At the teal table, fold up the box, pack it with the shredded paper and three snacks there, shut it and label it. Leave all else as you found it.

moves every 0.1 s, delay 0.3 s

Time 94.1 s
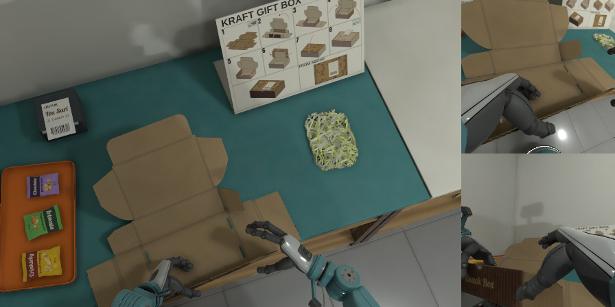C567 R520812327411546495465441573096t515488623i521606624m504606625e605786255 L477824306571570495534460415067t515494624i521413625m504412625e431794217

R461499516505488493500 Lm495476499
R456499503505486493500 Li500501500m497486500
R456500492505485493500t500502501e481495529 Lt500492499i500505500m499499500
R460500480505485494500t500503501e485495521 Lt501483499i500511500m500504500
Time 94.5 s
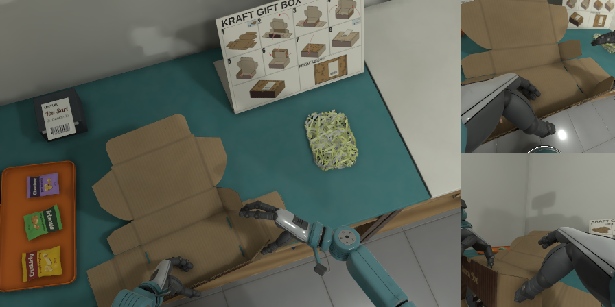C567 R512812336417554484450442564096t515486622i521606624m504606625e599784274 L477824306571570495534460415067t515494625i521413625m504411625e431794218

R467501471505485495500e489497513 Lt501476497i500515499m499507500
R477500467504487496500t501504501 Lt500487499i500507499m499504500
R486500470503489497500 L500507498t500491499i500507499m498508500
R494500483t502501500 L500508499t499497500m498507501
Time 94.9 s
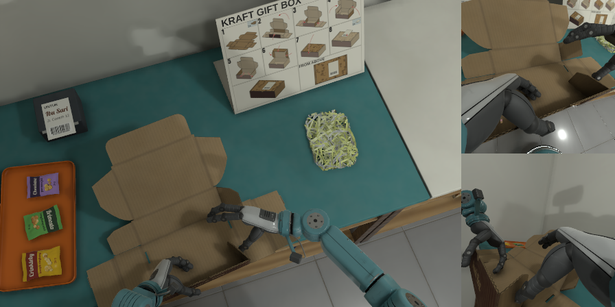C567 R494813328430564470430444544096t514488623i521606624m504606625e592782284 L477825306571570495534460415048t516482624i521423625m506416624e431793218

L500508499t500499500i500502500m498505501
R500501499499500500500t505499499 L500508499t500500501i500499501m499501501
Rt506500499 L500508499t500501500i500497501m499498501
Rt507500499 L500508498
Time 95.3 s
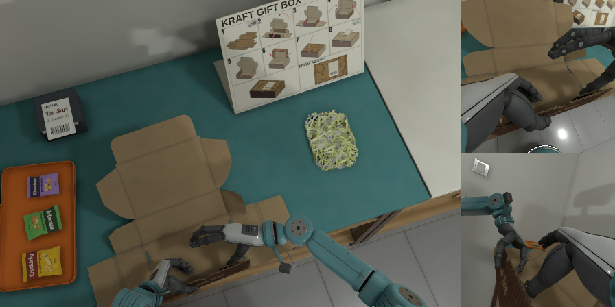C567 R490812320435567465424445535096t511490623i521606624m504606625e592782284 L477826306571570495534459415038t515480624i521429624m505424624e431794218

R500500500t507502501 L500509498t500500499i500498500
Rt507502501 Li500498500m499496502
Lt500499500
Rt507501501 L501509498
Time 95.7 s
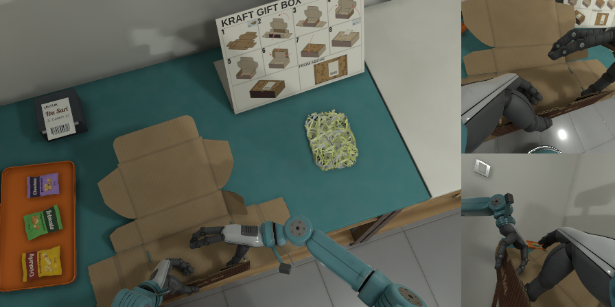C567 R490813319435567464424445534096t514491622i521606624m504606625e592782284 L476826306571570495534460415041t515483624i521427625m505427623e431794217

Lt500499501
Lm498494502
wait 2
Li500499500
hold
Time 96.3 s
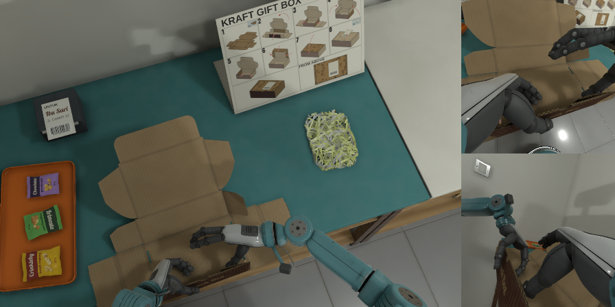C567 R491813320435567465424445534096t516493623i521606624m504606625e592782284 L476826306571570496534460415046t515487624i521424625m505428623e431794217

hold
Rt506500500
hold
hold
Lt500497500
hold
Rt507500500
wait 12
R498503524498511495500 L501508496m499494502
R496508547498520491500 L501507495t500501501i500496501m499490503
R496512547499517493500t501499500 L501507495t500513501i500484502m499480503
R495515532499510497500t495496500 L502507495t500520500i500473500m499476504
R496517519t494496500 L502506495t500522498i500479499m499474502
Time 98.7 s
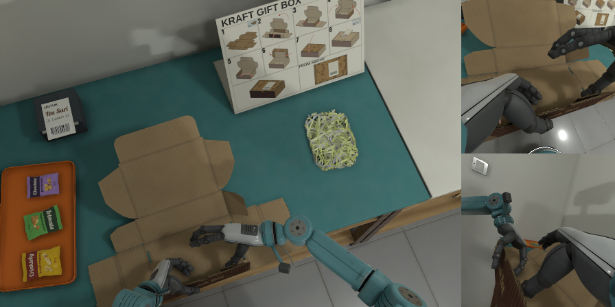C567 R490814326435570470425449542096t521493623i521606624m504606625e591780287 L477826306571570496534460415046t515486624i521424625m506427623e431794217

R497517512 L502507496t501519496i500484497m498472501
R499515507 L501507497t501513496i500488496m497470499
R500512503t499499499 L501506498t501508497i499489496m497466498
R500507501t499499499 L500503500m496462496
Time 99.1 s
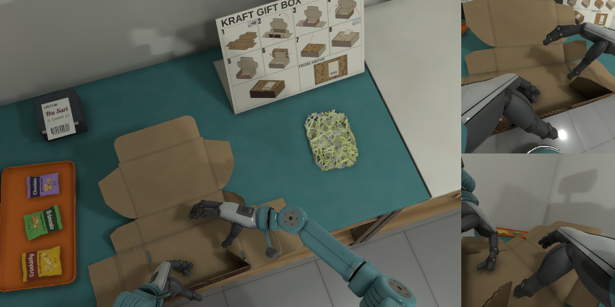C567 R488820338435572477429452552096t517488623i521606624m504606625e583782289 L477825304571570496534460415083t515508624i522401626m506419625e431794216

L499501502t500501500i500499500m495459495
R499505500t497499500 L497501505t500496502i500503502m494461493
Rt496499500 L496503506498499500500t499494502m494462491
R499505499501500500500 L496504507m493467490
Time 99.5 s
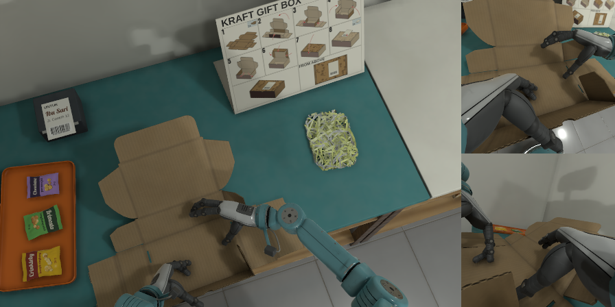C567 R488823339435573477429453552096t518488623i521606624m504606625e582782289 L478824304571570495534459415096t516519621i521390623m506404624e431794216

Rt495499499 L496505508498499500500t500495502m492473491
Rt494498498 L495506508498499500500t500494502m492480492
L495505508498498500500t500493503i500499500m491486495
L495505508t500491503m491492497
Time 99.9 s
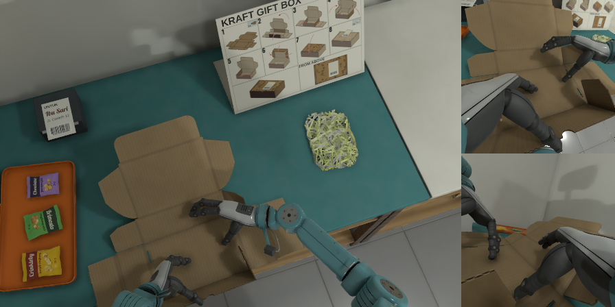C567 R488823339436573477428453552096t518489624i521606624m504606625e582782289 L477822306571570496534460415096t515517621i521395624m506384623e431793218

Rt493498499 L495504508t499490504m492497499
Rt492499499 L495504508498498501500t499488504m493499500
L496504508t499487504m494502501
Rt492500499 Lt498486504m495504501
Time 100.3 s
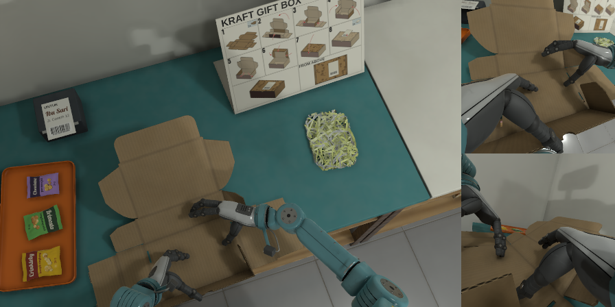C567 R488823339436573477428453552096t518488622i521606624m504606625e582782289 L476821308571570497535460415096t516518621i521394624m504377621e431793220

Rt492501499 L498505503499499500500t498485505m497505501
Lt497484504m498507501
Rt491501499 Lt497483505m499509502
Rt493501499 Lt496482505m500509502
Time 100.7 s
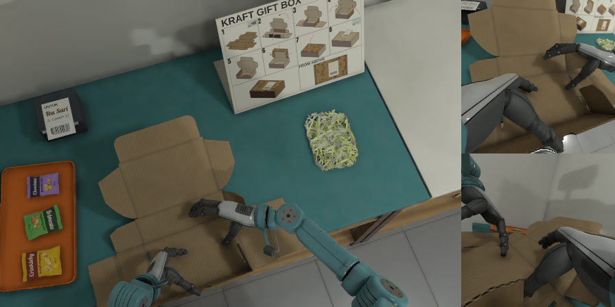C567 R487823339436573477429454552096t517488623i521606624m504606625e582782289 L475821310572570497536459416096t517517621i521394624m500382623e431793222

Rt491501499 Lm503507501
Rt495500499 L500504500502499502500t495482504m504504501
Rt494500499 L502496493510499506500t494483504m504501500
Rt497500499 L505490485518500511500
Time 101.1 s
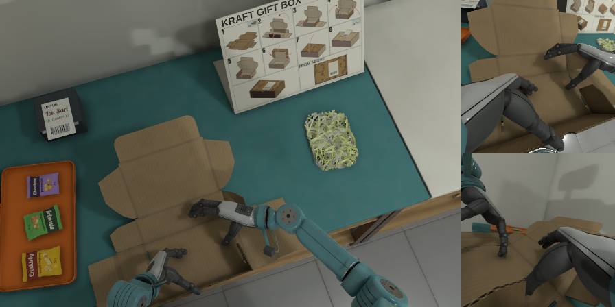C567 R487823339436573477429454552096t517489622i521606624m504606625e582782289 L475821310572569496536458417096t518516622i521394624m500392625e431793222

Rt494500499 L508491478522500513500t494486503
L509494476522500512500t496493501
L509501479520500510500t498499500
L507507484517500507500t502508499
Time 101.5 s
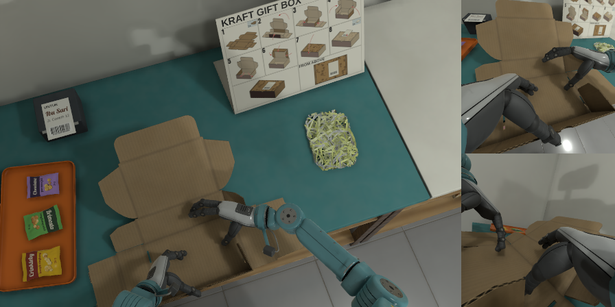C567 R487823339436573477429453552096t518489622i521606624m504606625e582782289 L476818306564576508539476411096t513504625i521394624m504394625e432794211

L504511492513500505500t504511498
L500511499509501504500t504510498
Rt496499499 L497507507505501502500
Rt495499499 L495503514
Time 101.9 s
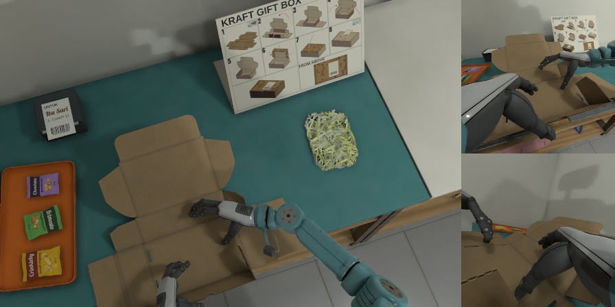C567 R487823339436573477429453552096t518490622i521606624m504606625e582782289 L479819299554579530541506409096t512504625i521394624m504393625e436794194

Rt494499499 L494498517
L494496516499500499500
Rt495499499 L494497515497500499500
Rt497499499 L494499515496499499500
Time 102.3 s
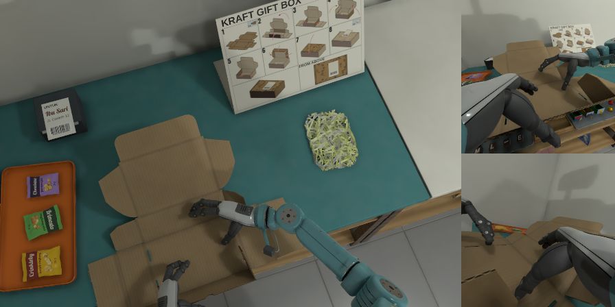C567 R487823339436573477429453552096t517490622i521606624m504606625e582782289 L477821304552578534540514409096t515513623i521394624m504393625e435794197

L496503513490499496500
Rt496498499 L497507509483500493500e489498529
L498510504479500490500e488497529
L500512499478500489500
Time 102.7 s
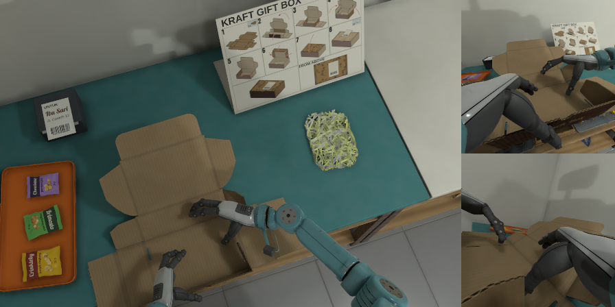C567 R487823339436573477429453552096t517491622i521606624m504606625e582782289 L475820309553579531540508409096t516513623i521394624m504393625e433795205

L501509498485500493500
L500504499t499498501
Lt499497501
Rt500497498 L500502500500500500500
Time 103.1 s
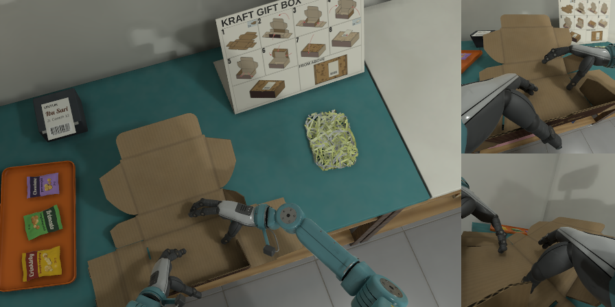C567 R487823340436573478429453552096t516491622i521606624m504606625e582782289 L475824309565576507539474412096t516514623i521394624m504393625e429794215

Rt496497498 Lt498497501
Rt497497498
Rt495498499
Rt497499500
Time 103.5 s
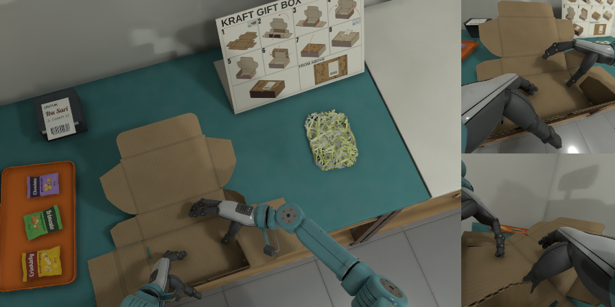C567 R488823340436573478428453552096t516491622i521606624m504606625e582782289 L475824309565576506539474412096t516513623i521394624m504393625e429793215

Rt496500500
Rt498501500 L500503500
Rt496501500 L500505500m500501501
Rt497501500 L500506500
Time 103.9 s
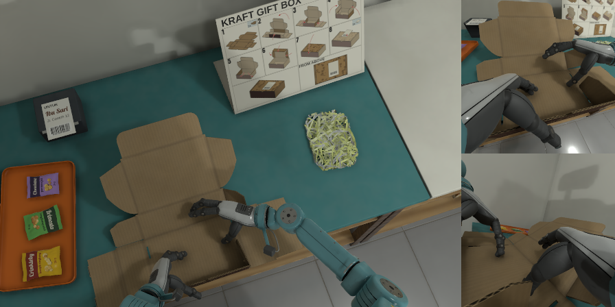C567 R487823340436573478429453552096t516492622i521606624m504606625e582782289 L475824309565576506539474412096t515512623i521394624m504393625e429794215

Rt498501500 L500507500
Rt499500500
Rt497500500 L501507499m499499500
Rt497500500 Lm498498500
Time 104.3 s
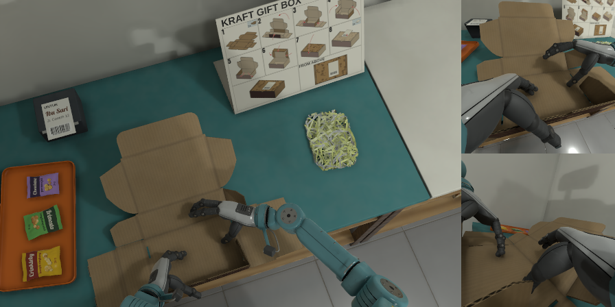C567 R488823339436573478428453552096t515492622i521606624m504606625e582782289 L475824309565576507540475412096t515512623i521394624m505395625e429794215

Rt501500500
Rt497500500
Rt498500499 Lm497497500
Rt497500499
hold
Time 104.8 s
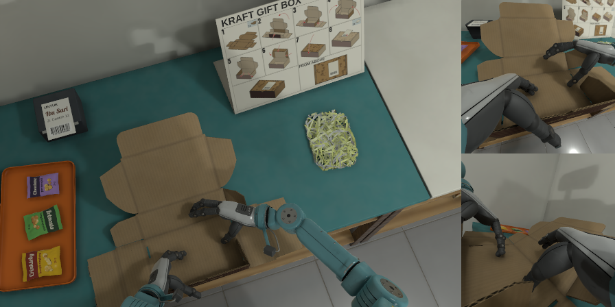C567 R488823340436573478428453552096t516493623i521606624m504606625e582782289 L475825309565576508540475412096t515512623i521394624m505395625e430794215

Rt499500500 Lt499499500m497496500
Rt497500500 L501507499m496496500
Rt501500500
Rt497500500
